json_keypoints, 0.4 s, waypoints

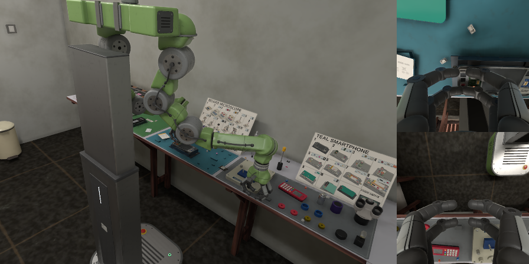R 249 -527 99, 0 0 -100, -1 100 0, 18, tips 18 -17 131, 18 17 131, -18 17 130, -18 -17 130. L 441 122 32, -10 0 -99, 0 -100 0, 9, tips 19 12 131, 18 -13 130, -18 -6 130, -18 6 130. Base. Camera -580 -835 807, 71 55 -45, 64 -77 7
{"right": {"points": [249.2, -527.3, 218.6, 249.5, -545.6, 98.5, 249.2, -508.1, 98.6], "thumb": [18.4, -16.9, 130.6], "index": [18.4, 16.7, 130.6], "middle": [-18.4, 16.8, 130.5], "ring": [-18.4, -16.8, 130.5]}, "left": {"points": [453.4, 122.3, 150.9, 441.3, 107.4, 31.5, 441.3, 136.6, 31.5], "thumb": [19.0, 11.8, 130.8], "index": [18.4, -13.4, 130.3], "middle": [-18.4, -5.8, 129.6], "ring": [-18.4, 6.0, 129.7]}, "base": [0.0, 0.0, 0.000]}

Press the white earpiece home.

{"right": {"points": [249.4, -527.1, 218.6, 249.6, -545.5, 98.5, 249.3, -508.0, 98.6], "thumb": [18.4, -16.5, 130.4], "index": [18.4, 16.4, 130.2], "middle": [-18.4, 16.9, 130.4], "ring": [-18.4, -16.9, 130.4]}, "left": {"points": [453.1, 120.9, 151.2, 440.9, 110.5, 31.9, 440.9, 130.5, 31.8], "thumb": [18.9, 6.4, 127.3], "index": [18.4, -4.9, 126.1], "middle": [-18.4, 0.4, 126.3], "ring": [-18.4, -0.2, 126.4]}, "base": [0.0, 0.1, 0.000]}
